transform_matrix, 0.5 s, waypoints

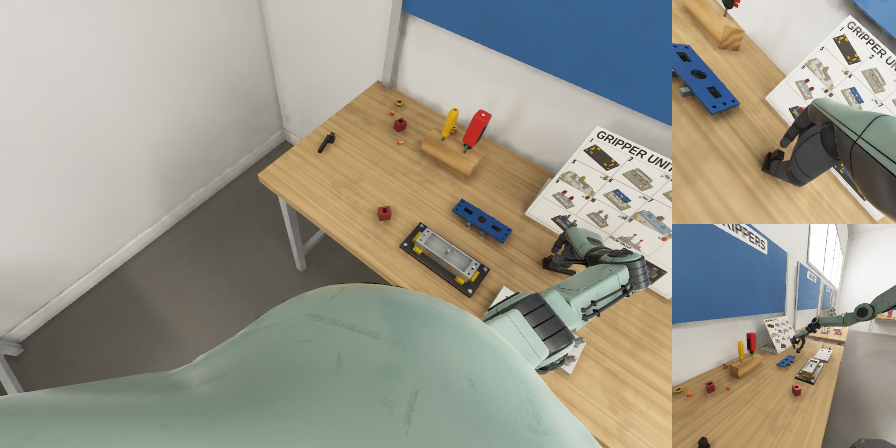R 621 -493 43, 7 -1 -100, 98 -16 7, 14, tips 20 33 148, 20 79 150, 8 52 90, -13 48 80. Base. Camera 96 15 887, 49 12 -86, 24 -97 0
matrix: 0.163 0.984 0.068 0.621 0.987 -0.163 -0.007 -0.493 0.004 0.068 -0.998 0.043; gripper: 0.014; thumb: 0.020 0.033 0.148; index: 0.020 0.079 0.150; middle: 0.008 0.052 0.090; ring: -0.013 0.048 0.080
base: 0.000 0.000 0.000

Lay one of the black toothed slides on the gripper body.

matrix: 0.164 0.984 0.069 0.621 0.986 -0.164 -0.008 -0.493 0.004 0.070 -0.998 0.037; gripper: 0.005; thumb: 0.020 0.039 0.148; index: 0.021 0.072 0.150; middle: 0.008 0.053 0.089; ring: -0.013 0.049 0.080
